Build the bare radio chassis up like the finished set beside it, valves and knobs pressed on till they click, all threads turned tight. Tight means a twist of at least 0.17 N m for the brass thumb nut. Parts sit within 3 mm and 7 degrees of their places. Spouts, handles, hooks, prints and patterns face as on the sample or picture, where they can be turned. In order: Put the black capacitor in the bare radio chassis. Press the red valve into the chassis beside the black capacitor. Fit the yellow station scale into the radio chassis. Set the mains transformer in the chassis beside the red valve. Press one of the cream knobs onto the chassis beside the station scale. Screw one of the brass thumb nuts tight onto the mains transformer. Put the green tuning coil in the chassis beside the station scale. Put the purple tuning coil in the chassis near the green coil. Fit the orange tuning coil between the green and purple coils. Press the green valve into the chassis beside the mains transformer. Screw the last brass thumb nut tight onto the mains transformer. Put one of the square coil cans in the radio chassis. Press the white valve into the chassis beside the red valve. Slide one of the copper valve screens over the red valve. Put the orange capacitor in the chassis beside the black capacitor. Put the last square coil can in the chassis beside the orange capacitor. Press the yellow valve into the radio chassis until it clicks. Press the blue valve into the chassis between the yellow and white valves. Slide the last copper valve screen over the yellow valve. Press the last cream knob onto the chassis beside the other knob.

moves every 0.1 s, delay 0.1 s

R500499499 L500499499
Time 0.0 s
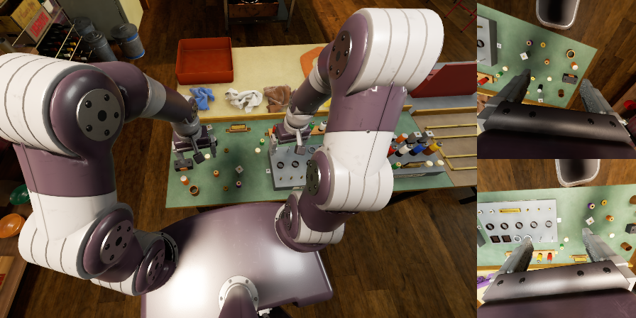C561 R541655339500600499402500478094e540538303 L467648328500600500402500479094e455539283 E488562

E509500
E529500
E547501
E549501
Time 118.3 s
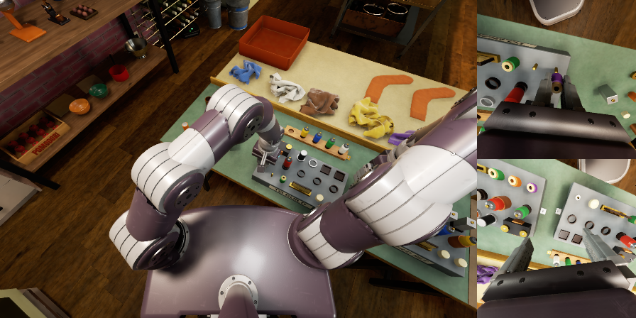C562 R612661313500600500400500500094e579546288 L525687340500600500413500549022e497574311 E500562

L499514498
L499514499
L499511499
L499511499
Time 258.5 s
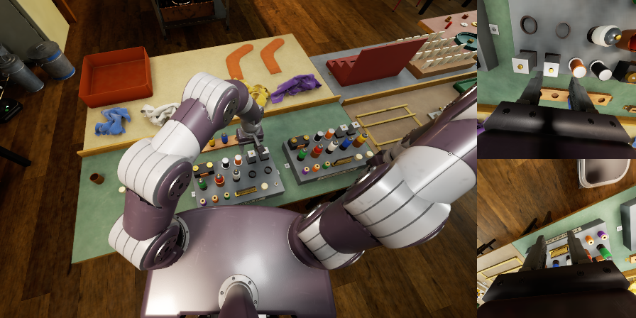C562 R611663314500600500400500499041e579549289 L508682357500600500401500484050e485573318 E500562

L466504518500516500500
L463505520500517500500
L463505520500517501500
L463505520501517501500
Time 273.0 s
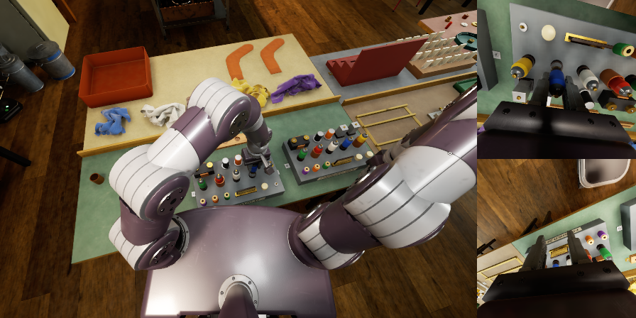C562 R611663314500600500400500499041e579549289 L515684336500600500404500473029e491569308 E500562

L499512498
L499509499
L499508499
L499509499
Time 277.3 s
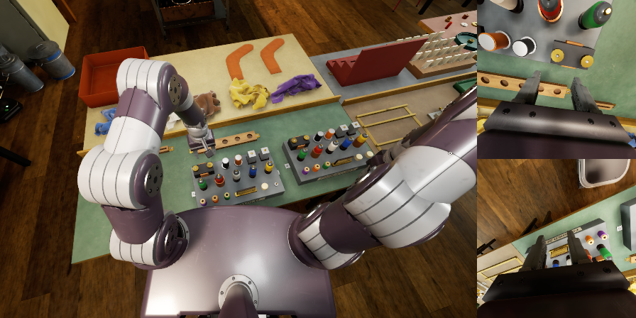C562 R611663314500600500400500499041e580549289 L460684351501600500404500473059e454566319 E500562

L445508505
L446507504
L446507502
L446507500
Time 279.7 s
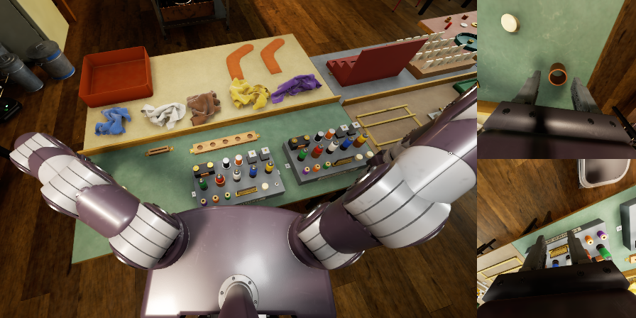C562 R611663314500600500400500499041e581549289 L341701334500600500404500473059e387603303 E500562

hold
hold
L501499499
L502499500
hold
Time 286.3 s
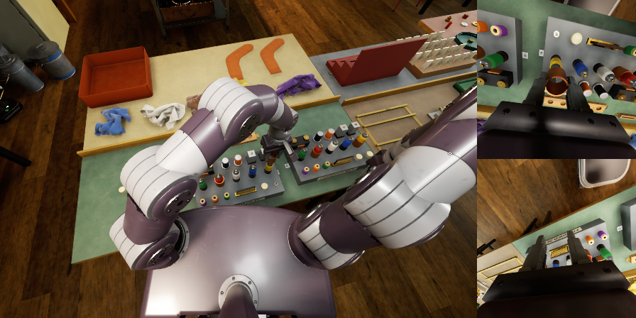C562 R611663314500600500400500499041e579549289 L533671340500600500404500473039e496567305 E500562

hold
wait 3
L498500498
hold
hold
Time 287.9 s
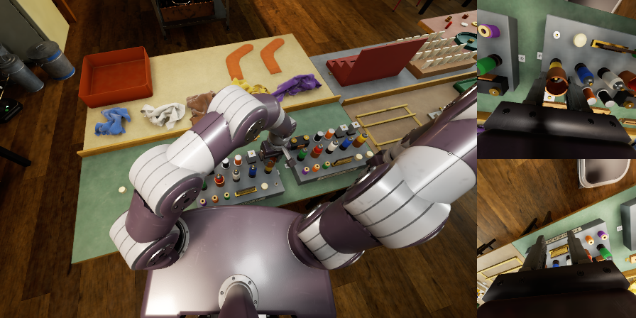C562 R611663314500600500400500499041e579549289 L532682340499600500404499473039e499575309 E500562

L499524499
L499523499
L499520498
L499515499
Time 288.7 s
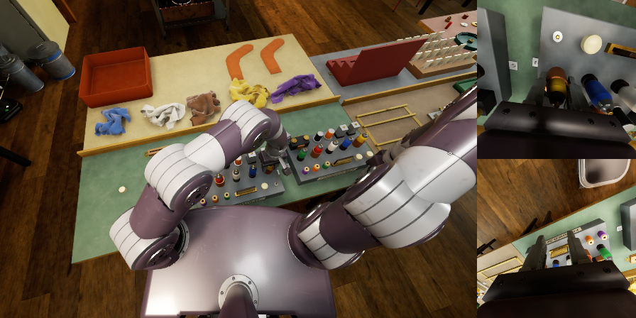C562 R611663314500600500400500499041e579549289 L533697340499600500404500473039e502585312 E500562

L498505498
hold
hold
L498507498
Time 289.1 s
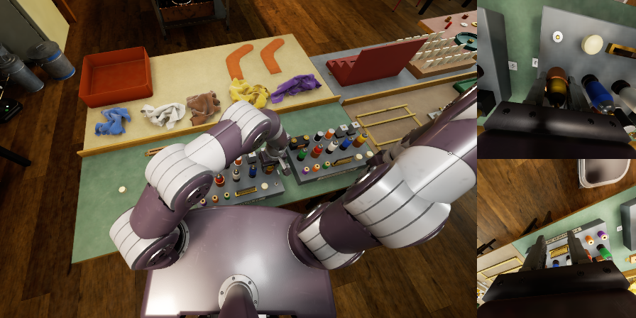C562 R611663314500600500400500499041e579549289 L533697340499600500404500473039e502585312 E500562

L498511498
L498512498
L498515498
hold
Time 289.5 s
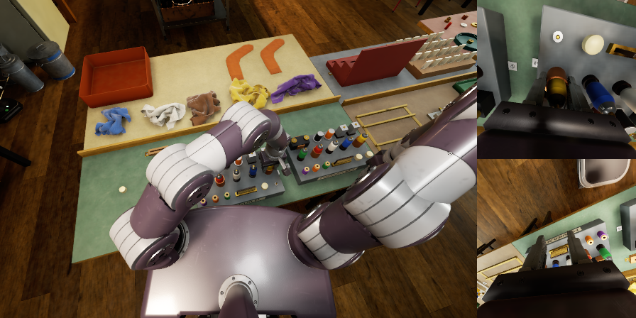C562 R611663315500600500400500499041e580549290 L533698341500600501404500473039e503586313 E500562

L498515498
hold
L498515498499501500500
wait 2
L498510498
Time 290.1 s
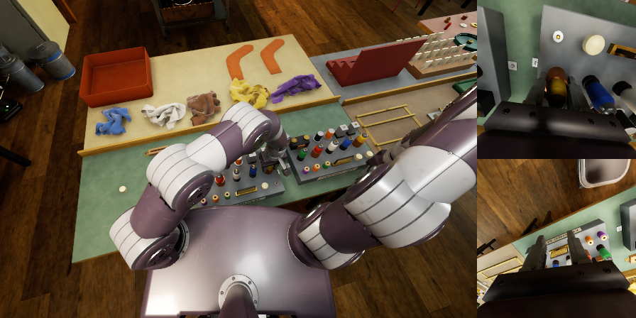C562 R611663315500600500400500499041e580549290 L533698341500600501404500473039e503586313 E500562

L498505498
L498502498
L498499498499501501511
hold
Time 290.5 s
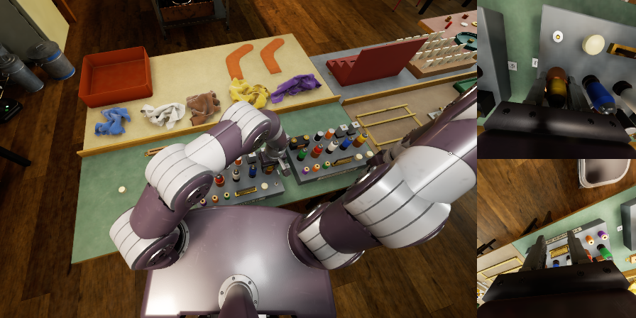C562 R611663314500600500400500499041e579549289 L532698340499600501404499474050e502586311 E500562

hold
hold
hold
hold
L499488499
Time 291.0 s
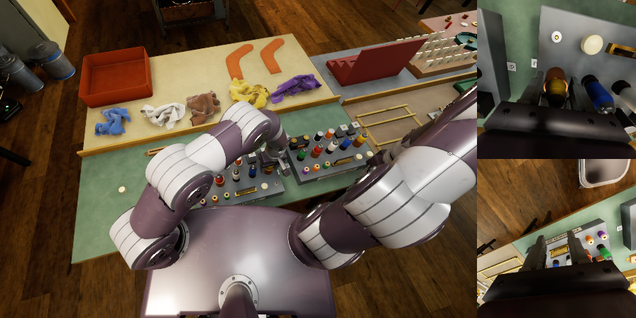C562 R611663314500600500400500499041e579549289 L532698340499600500403499474050e502586311 E500562

L499477499
L500468499
L499463499
L497467500
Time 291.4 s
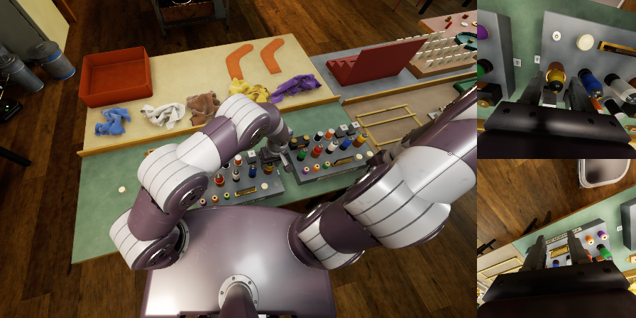C562 R611663314500600500400500499041e579549289 L532685340499600500403499474050e500576309 E500562

L494475502500500500497
L486484505
L477491507
L466497509
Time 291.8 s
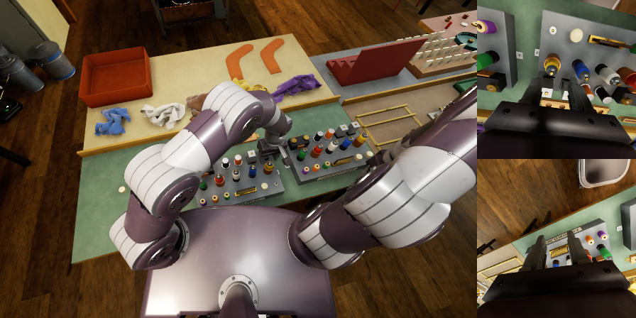C562 R611663314500600500400500499041e579549289 L527678342499600500403500474047e495569308 E500562

L457501510
L451505510
L449507510500500500500
L447508509
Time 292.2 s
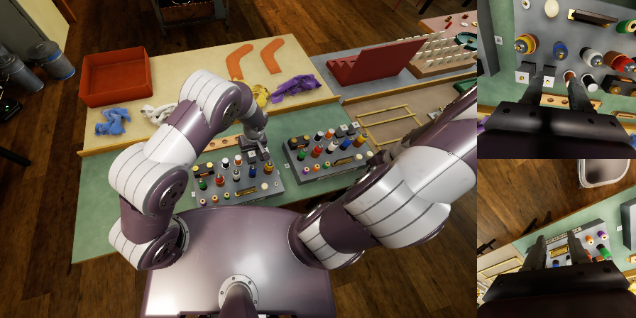C562 R611663314500600500400500499041e579549289 L507680347500600500403500474047e484567313 E500562

L447508508
L447508506
L447507504
L446507502
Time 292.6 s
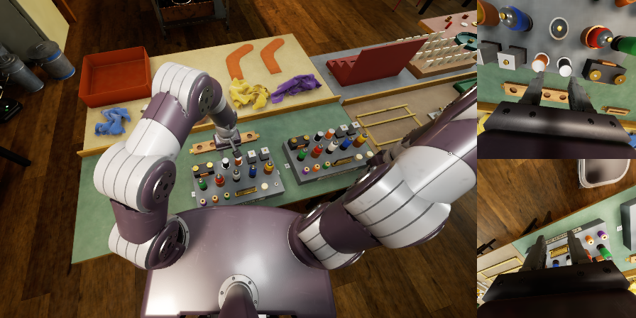C562 R611663314500600500400500499041e580549289 L484683350500600500403500474047e471567317 E500562

L446508501
L446509499
L446509498
L446509495
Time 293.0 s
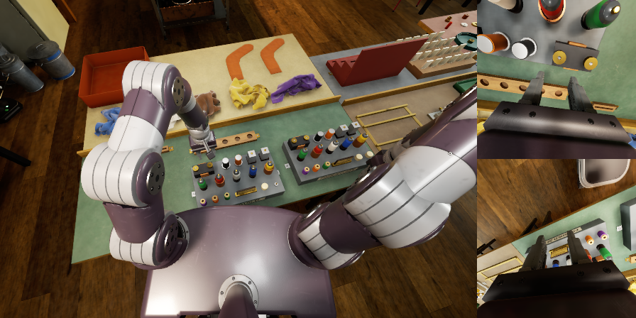C562 R611663314500600500400500499041e580549289 L461687350500600500403500474047e457568320 E500562

L447510493
L447510491
L447510490
L448509488
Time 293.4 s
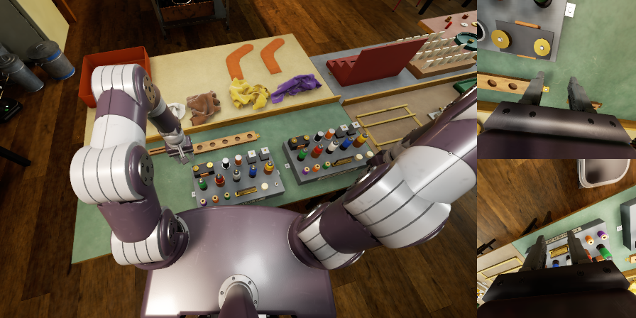C562 R611663314500600500400500499041e580549289 L438692347500600500403500474047e442571321 E500562

L448509487
L448510485
L449510484
L449510483
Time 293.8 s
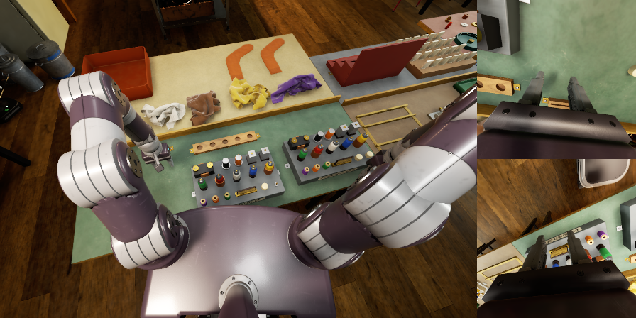C562 R611663314500600500400500499041e580549289 L416696341500600500403501474047e426574318 E500562

L449510482499499500500
L450510481
L451510479500500501500
L451510477
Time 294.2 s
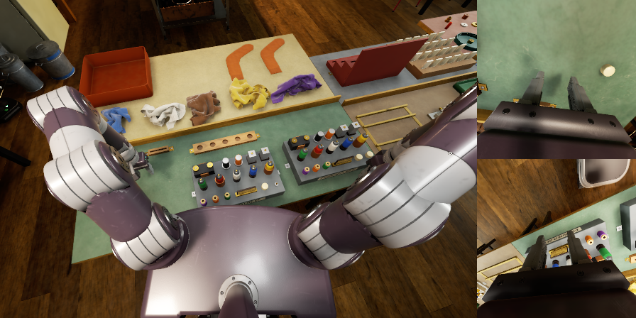C562 R611663314500600500400500499041e580549289 L394700333501600500404501473047e410580312 E500562

L453510477
L458509478
L464508481
L473506486
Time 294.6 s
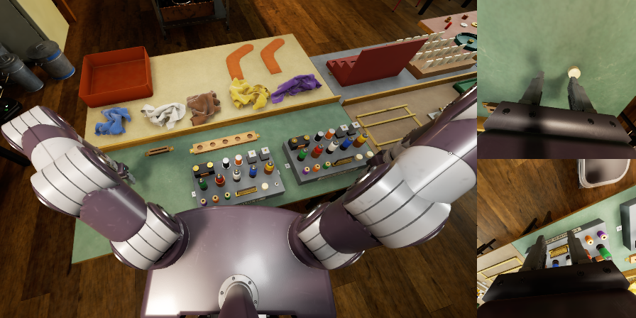C562 R611663314500600500400500499041e580549289 L376705325501600500404501473047e399585305 E500562

L482503491
L491501495
L497500498
hold
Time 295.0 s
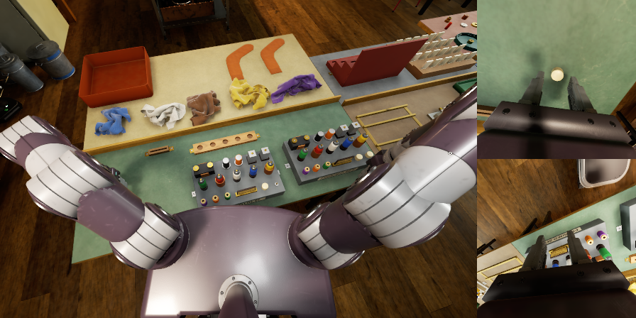C562 R611663314500600500400500499041e580549289 L371706322501600500404500473047e396587303 E500562

hold
hold
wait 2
L501499500
hold
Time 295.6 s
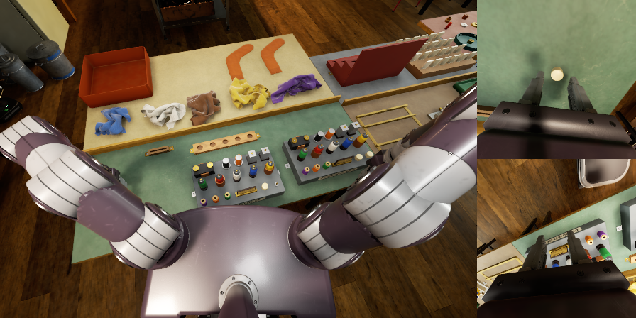C562 R611663314500600500400500499041e580549289 L371706322500600500404500473047e396587303 E500562

hold
hold
L499505499
L498512500
L499517500
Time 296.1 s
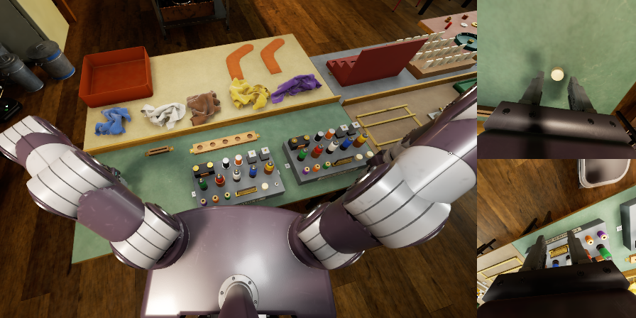C562 R611663314500600500400500499041e580549289 L371707322500600500404500473047e396590303 E500562

L500518500
L500514499
L500509499
L500504499
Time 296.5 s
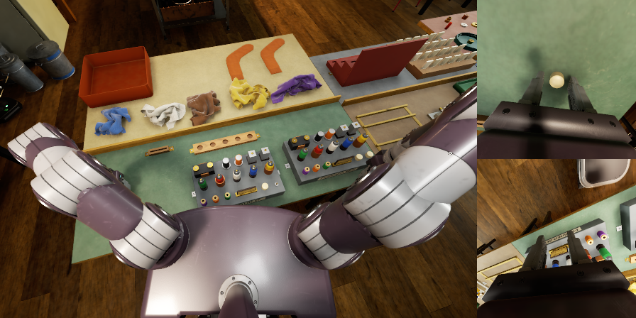C562 R611663314500600500400500499041e580549289 L371715323500600500404500473047e395596304 E500562

hold
hold
L501499499500500501460
L501499499500500501460
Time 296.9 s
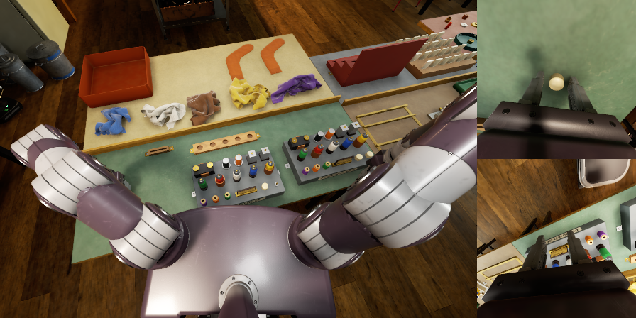C562 R611663314500600500400500499041e580549289 L371715323500600500404500473047e395596304 E500562

L500499499500500500462
hold
hold
hold
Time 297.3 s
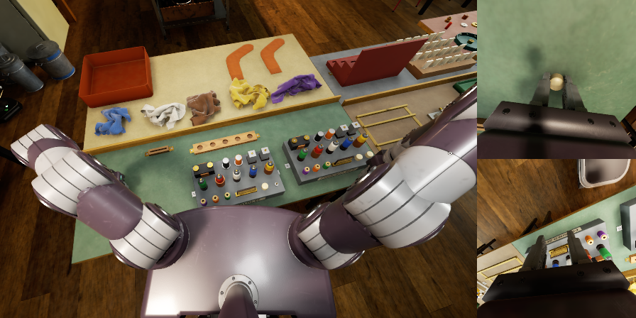C562 R611663314500600500400500499041e580549289 L371715323500600500404500473026e395596304 E500562

L503490501
L506481503
L513480508
L522483514
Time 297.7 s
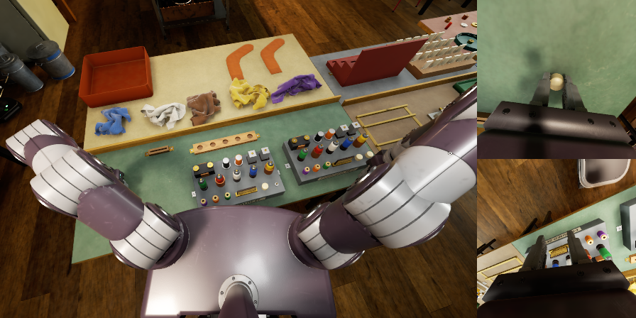C562 R611663314500600500400500499041e580549289 L374709325499600500404499473026e397590305 E500562

L532486520
L539487525
L543488527
L545488526
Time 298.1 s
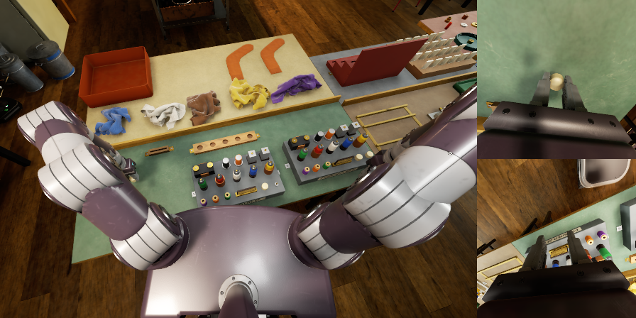C562 R611663314500600500400500499041e580549289 L390704335499600499404499473026e408584313 E500562

L545488524501500499500
L546488523
L548489521
L549489519
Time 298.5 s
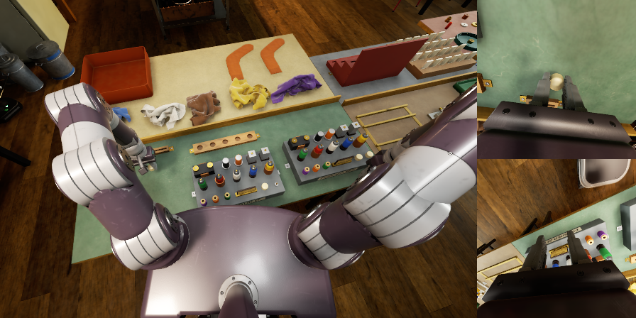C562 R611663314500600500400500499041e580549289 L410699345499600500404499473026e422579320 E500562

L550488516
L550488513
L551489512
L551489509
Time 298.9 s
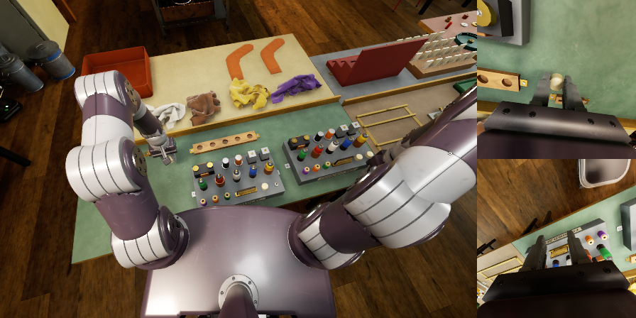C562 R611663314500600500400500499041e580549289 L431694351499600500404499473026e438574323 E500562

L552488507
L552489504
L552489501
L552489499
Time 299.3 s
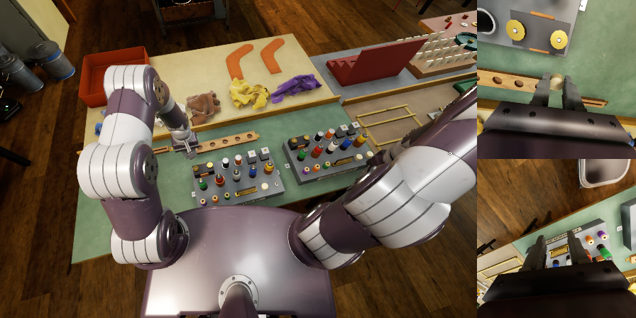C562 R611663314500600500400500499041e580549289 L454689353499600500404499473026e453570322 E500562

L551488496
L551488493
L552489491
L551489489
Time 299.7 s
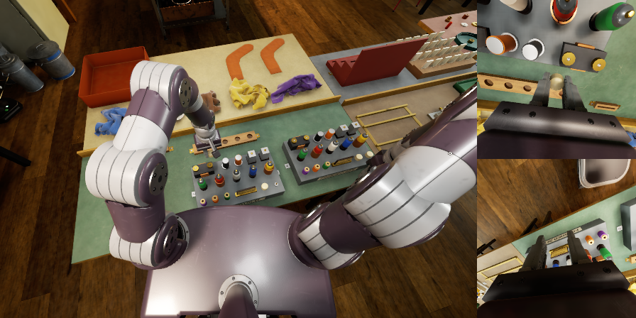C562 R611663314500600500400500499041e580549289 L477685351499600500404499473026e468567319 E500562

L551489488
L551489488
L550489488
L549489488
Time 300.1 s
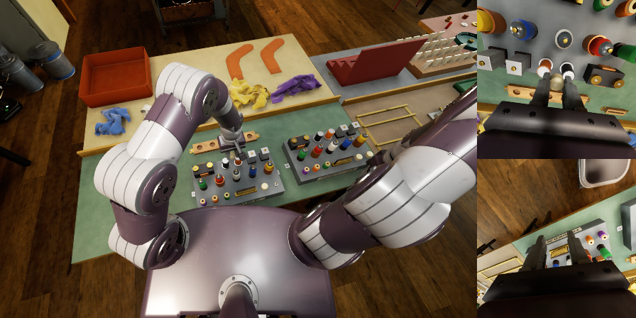C562 R611663314500600500400500499041e579549289 L499680346499600500404499473026e480565313 E500562

L546491488
L542493487
L540495483
L539498479
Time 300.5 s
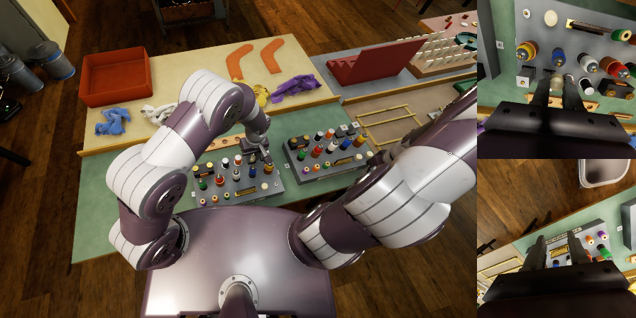C562 R611663314500600500400500499041e579549289 L518677340499600500404499473026e490565308 E500562

L535501478
L529503480
L524511482
L520518485
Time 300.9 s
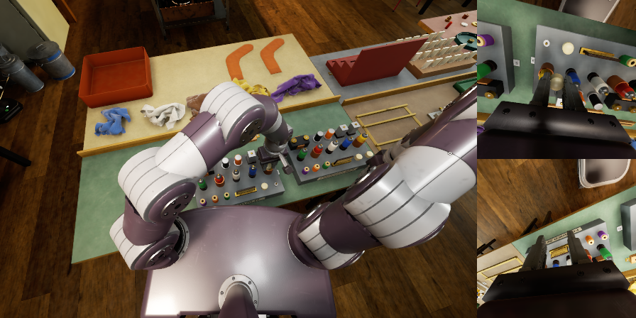C562 R611663314500600500400500499041e579549289 L531679331499600500404499473026e498569303 E500562

L518524484
L518526484
L514521486
L509513490
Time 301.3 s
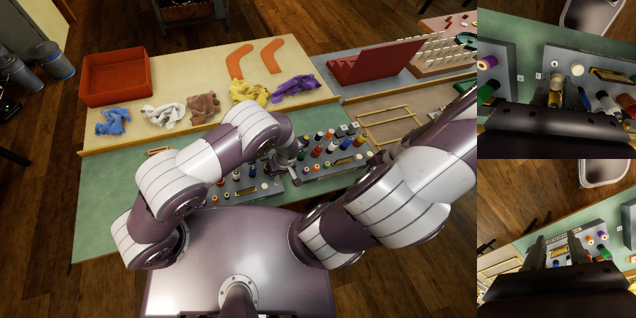C562 R611663314500600500400500499041e579549289 L539690325499600500404499473026e506577302 E500562

L504506495
hold
hold
hold
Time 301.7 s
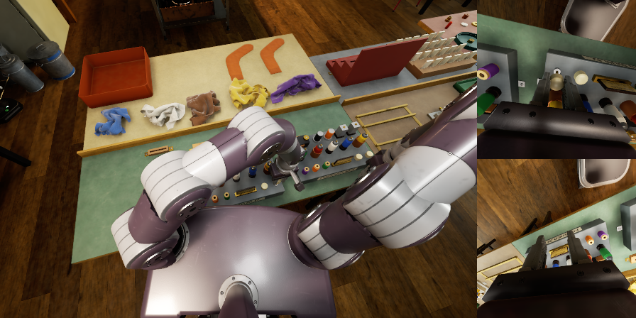C562 R611663314500600500400500499041e579549289 L540692324500600500404500473026e507578301 E500562

hold
hold
hold
L498499499
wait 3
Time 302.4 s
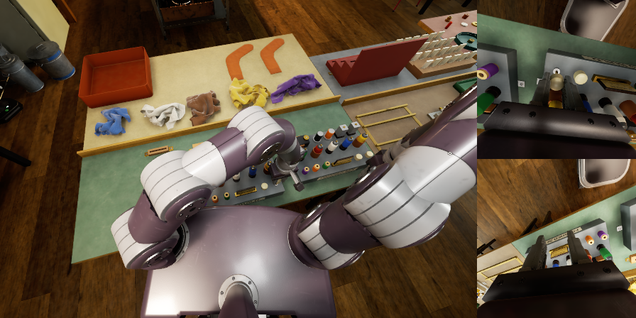C562 R611663314500600500400500499041e579549289 L540691324500600500404500473026e507578301 E500562

L499506498
L499511497
L499511498
L499509499501500500500
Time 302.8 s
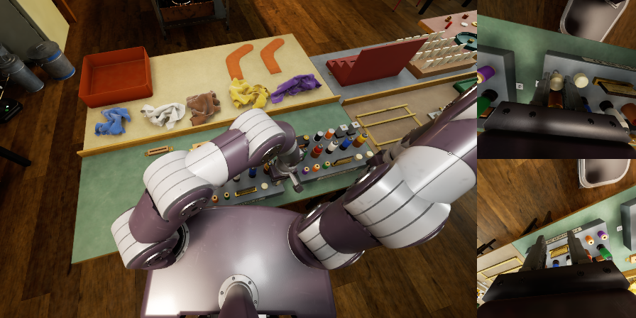C562 R611663314500600500400500499041e579549289 L540695323500600500404500473026e508581302 E500562

L499508499
L499506499
hold
hold
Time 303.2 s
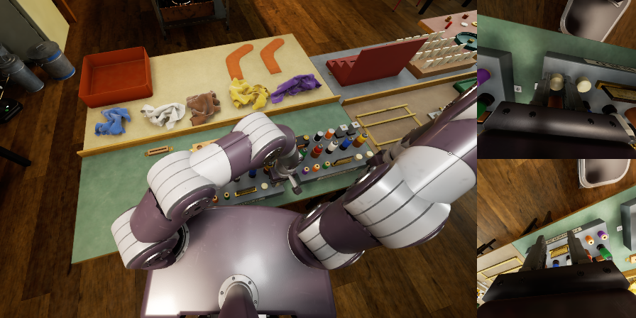C562 R611663314500600500400500499041e579549289 L540698323500600501404500473026e508583302 E500562

hold
L499503499
L499507499
L499509499
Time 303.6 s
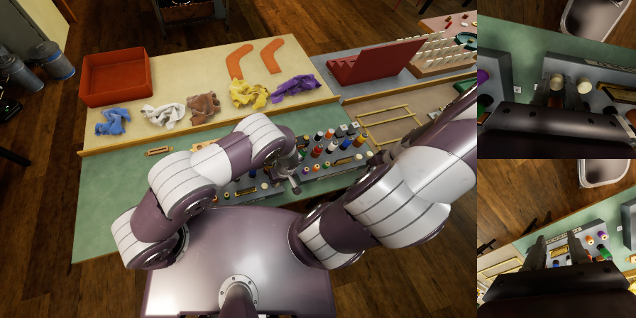C562 R611663314500600500400500499041e579549289 L540700323499600501404500473026e509585302 E500562

L498510499
L498514499
L498517499
L498517499
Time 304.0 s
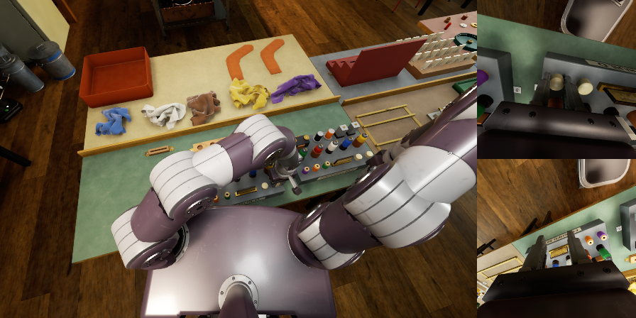C562 R611663315500600500400500499041e580549290 L541700325500600501404500473027e510586303 E500562

hold
hold
hold
L498509499
L498506499
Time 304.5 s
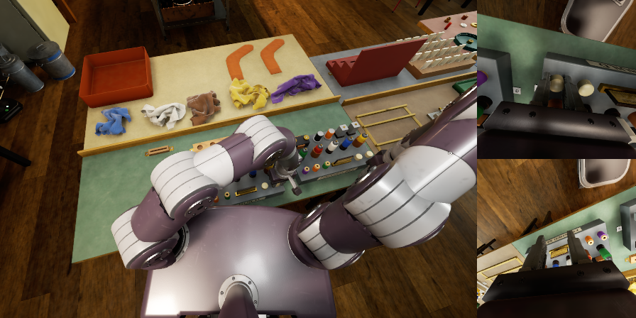C562 R611663315500600500400500499041e580549290 L541701324500600501404500473026e510586303 E500562

L498502499
L498499499
hold
L498499499
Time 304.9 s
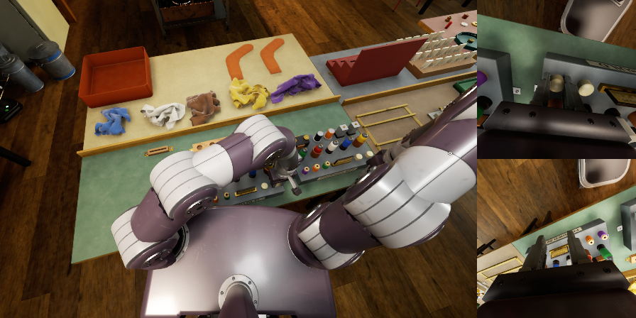C562 R611663314500600500400500499041e579549289 L540700323499600501404500473026e509585302 E500562

hold
hold
L499492499
L499485499
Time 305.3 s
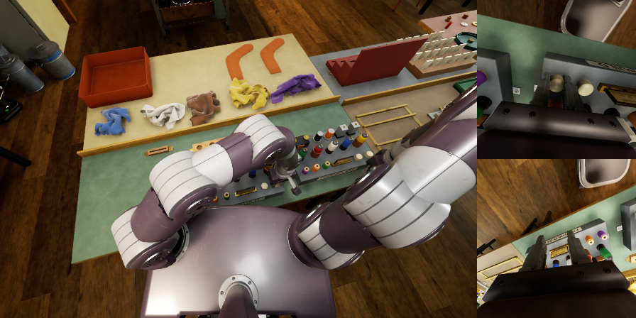C562 R611663314500600500400500499041e579549289 L540700323500600501404500473026e509584302 E500562

L499484499
L499488499
L499493499
hold
